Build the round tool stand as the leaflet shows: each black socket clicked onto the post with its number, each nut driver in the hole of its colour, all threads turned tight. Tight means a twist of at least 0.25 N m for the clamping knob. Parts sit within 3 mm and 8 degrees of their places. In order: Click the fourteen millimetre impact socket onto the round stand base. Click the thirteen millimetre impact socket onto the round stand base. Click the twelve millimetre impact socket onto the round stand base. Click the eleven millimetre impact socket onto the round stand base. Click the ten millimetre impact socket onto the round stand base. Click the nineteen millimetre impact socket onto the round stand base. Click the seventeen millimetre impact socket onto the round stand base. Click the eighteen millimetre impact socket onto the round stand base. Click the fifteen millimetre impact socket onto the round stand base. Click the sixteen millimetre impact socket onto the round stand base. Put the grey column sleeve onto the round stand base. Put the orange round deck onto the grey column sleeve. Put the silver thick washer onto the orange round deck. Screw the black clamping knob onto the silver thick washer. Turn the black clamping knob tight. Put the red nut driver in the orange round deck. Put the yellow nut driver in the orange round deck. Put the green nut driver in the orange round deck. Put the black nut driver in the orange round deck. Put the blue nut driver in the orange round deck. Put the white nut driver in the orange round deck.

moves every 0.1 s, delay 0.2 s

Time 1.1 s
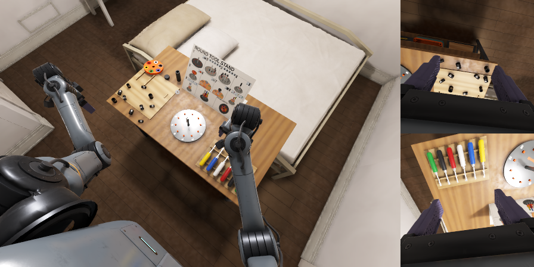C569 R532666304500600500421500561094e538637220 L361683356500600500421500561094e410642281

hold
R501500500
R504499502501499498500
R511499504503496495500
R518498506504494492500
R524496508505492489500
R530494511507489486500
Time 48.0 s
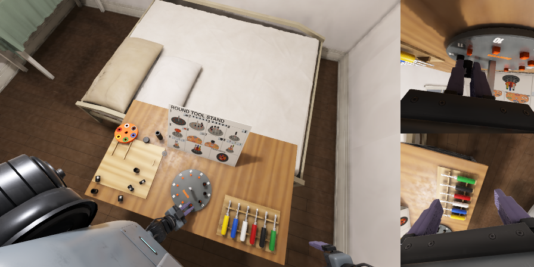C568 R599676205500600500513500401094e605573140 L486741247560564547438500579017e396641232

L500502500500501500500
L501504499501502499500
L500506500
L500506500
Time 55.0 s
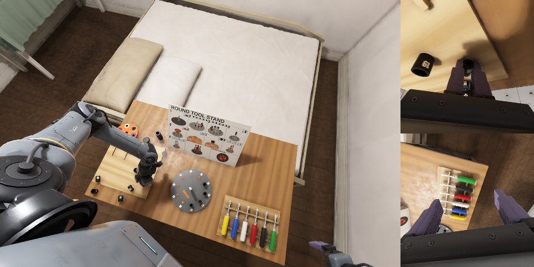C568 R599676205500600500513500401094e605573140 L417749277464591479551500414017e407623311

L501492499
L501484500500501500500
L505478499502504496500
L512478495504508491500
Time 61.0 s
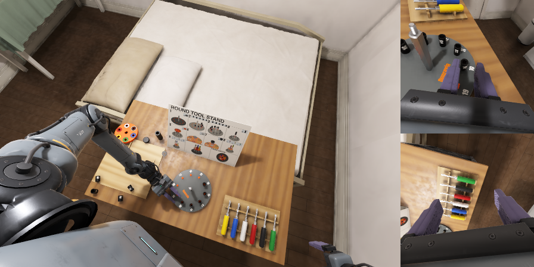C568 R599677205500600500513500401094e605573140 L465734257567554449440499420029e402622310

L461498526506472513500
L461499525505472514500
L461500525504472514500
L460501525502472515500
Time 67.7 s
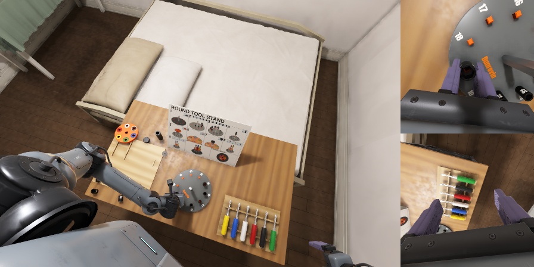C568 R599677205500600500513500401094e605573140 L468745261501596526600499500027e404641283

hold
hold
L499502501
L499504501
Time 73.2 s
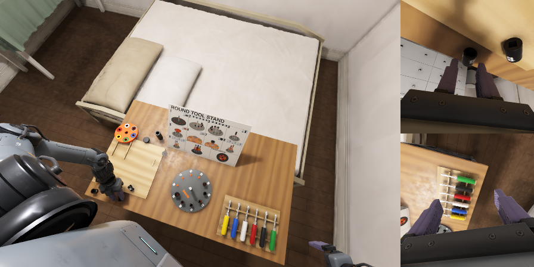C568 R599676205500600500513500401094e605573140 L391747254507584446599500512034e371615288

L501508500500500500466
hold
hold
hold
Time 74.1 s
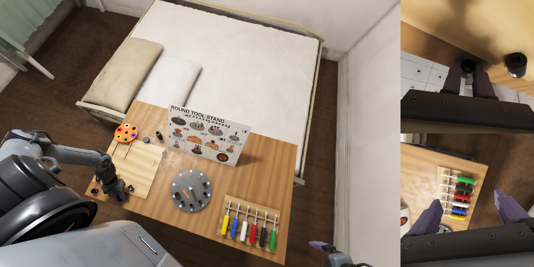C569 R599677205500600500513500401094e605573140 L391751255507584446599500513024e373619286

L504478502504502501500
L512477504507505500500
L524482508513509500500
L534487512518512501500
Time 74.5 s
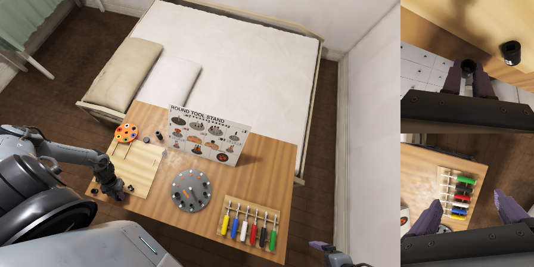C569 R599677205500600500513500401094e605573140 L392744255505586450599500510024e368610289

L541491513521514500500
L543493515523515498500
L543494514524515496500
L542496514523515496500
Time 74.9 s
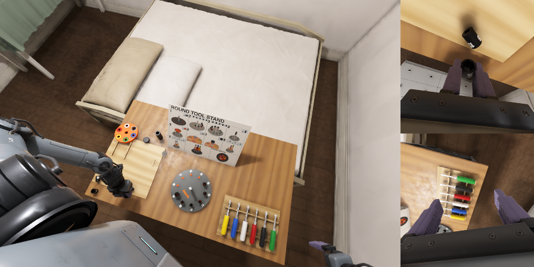C568 R599677205500600500513500401094e605573140 L408739261498597475600500491024e368608290

L538497513521514496500
L535498512518512494500
L532499511517511494500
L532499511517512493500
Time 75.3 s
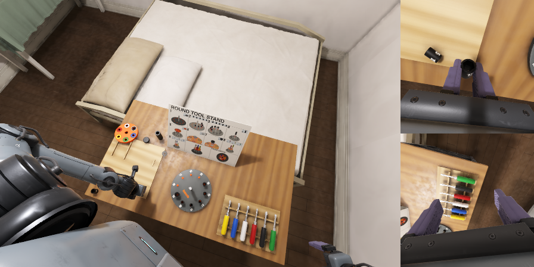C569 R599676205500600500513500401094e605573140 L426736267502600507595500470024e370614286

L536499512518513492500
L539500514520514490500
L545500515522516487500
L549500516523517485500
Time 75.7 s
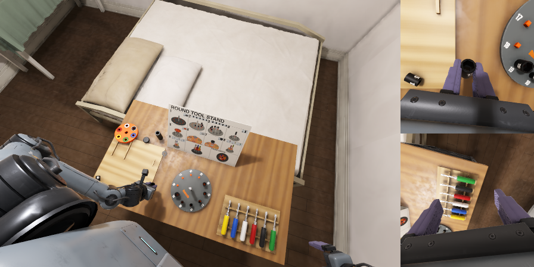C569 R599677205500600500513500401094e605573141 L440736272516594531589500453024e376625280

L550501516522517484500
L549502516521517483500
L544504513518516483500
L537506510514514485500
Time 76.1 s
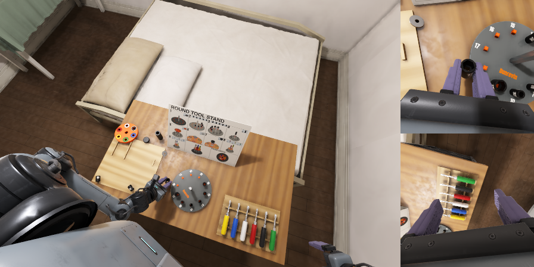C569 R599677205500600500513500401094e605573141 L461736279545574551575500433024e387635274

L523511506508509491500
L510513503
L502508501501501499500
hold
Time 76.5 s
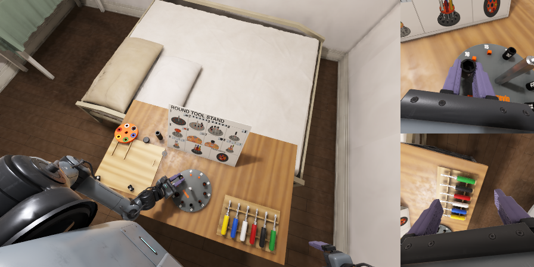C569 R599676205500600500513500401094e605573140 L474740283565555553563500422024e395641271

hold
hold
L500502500
L501505500499500500500
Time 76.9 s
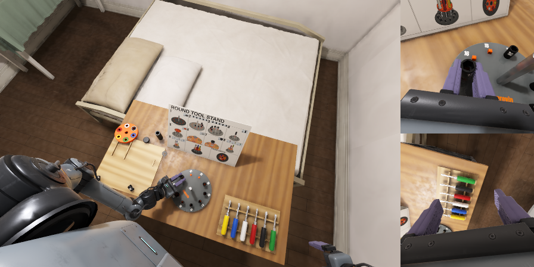C568 R599677205500600500513500401094e605573140 L474741283565554553563501422024e396642270

L501506499
L500506500
L499506500
L500506500
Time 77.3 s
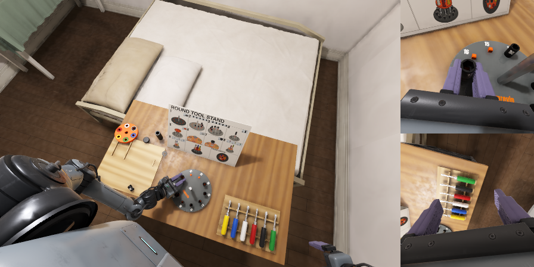C568 R599677205500600500513500401094e605573140 L475743283565555552563500422024e397643269

L500507500
L500507500
L500506500
hold
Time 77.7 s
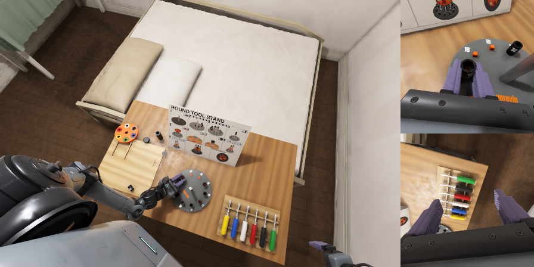C568 R599677205500600500513500401094e605573140 L475745283566554553563500422024e399644267

hold
L500504500
hold
hold
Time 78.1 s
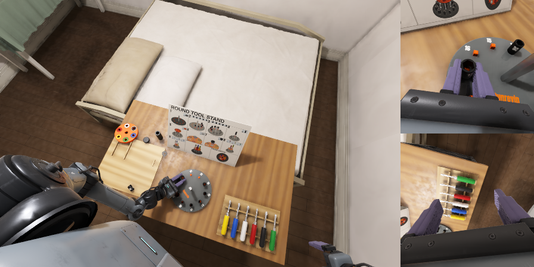C568 R599677205500600500513500401094e605573140 L475746283566554552563500422024e400644267

L500500500500500500512
hold
hold
hold
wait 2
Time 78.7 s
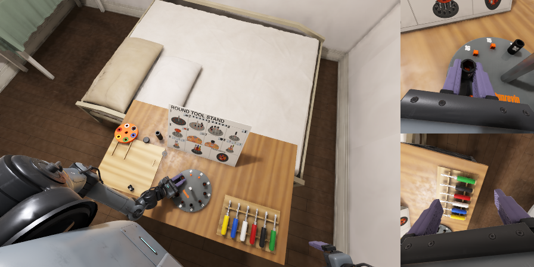C569 R599676205500600500513500401094e605573140 L475746283566554552563500422036e400644267

L501499500
L500495500500500501500
L499489500
L497481500
L492477499
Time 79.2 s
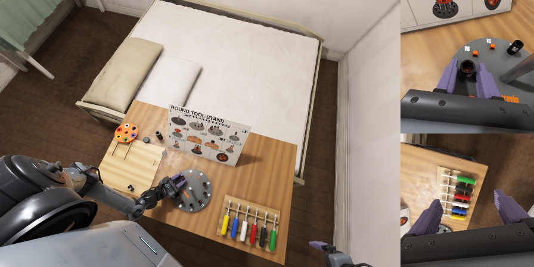C569 R599676205500600500513500401094e605573140 L475745283565555552563500422036e398643269

L476482497
L459489494
L447493492499500500500
L441495492
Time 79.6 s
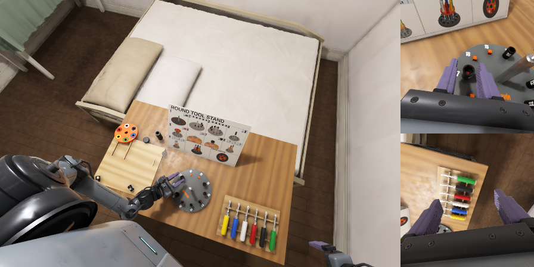C568 R599676205500600500513500401094e605573140 L467736282565555552563500422036e388637272

L439497492498500502500
L438499490497499505500
L438499491495499506500
L438500491494499507500
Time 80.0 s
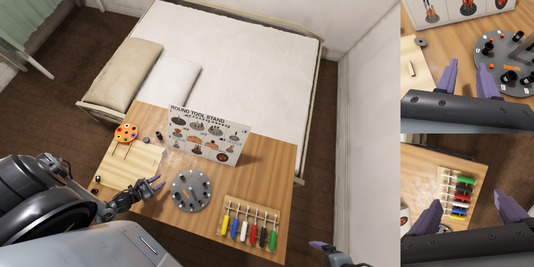C568 R599677205500600500513500401094e605573140 L441735278563558551563500422036e377629272

L437501492493499509500
L438502491492499510500
L438502491491498510500e487480510
L438502491491498511500
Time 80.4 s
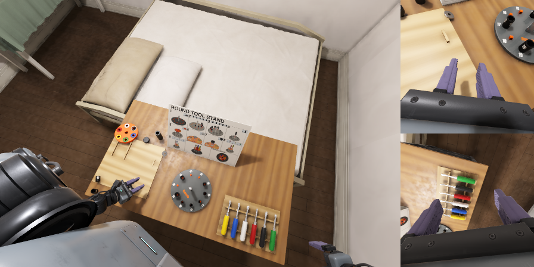C568 R599677205500600500513500401094e605573140 L414735274555570545564500423036e368619274

L438503491491499512500
L438504491490499512500
L439504492489498512500
L440505491489498513500
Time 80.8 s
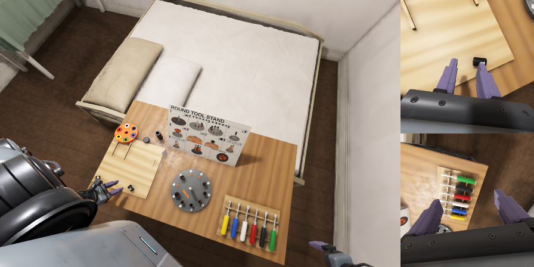C568 R599677205500600500513500401094e605573140 L386736269541584536566500424036e363611278

L446507492490498512500
L454508492491499510500
L467508495493499507500
L480508497496499505500
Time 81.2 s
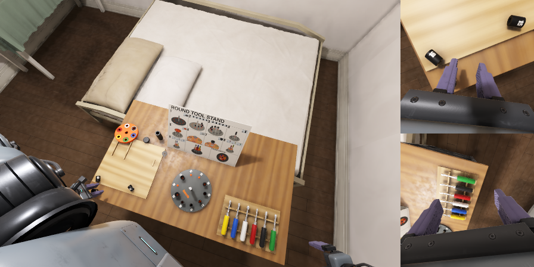C568 R599677205500600500513500401094e605573140 L362738266525594523568500426036e362607280

L492506498
hold
hold
hold
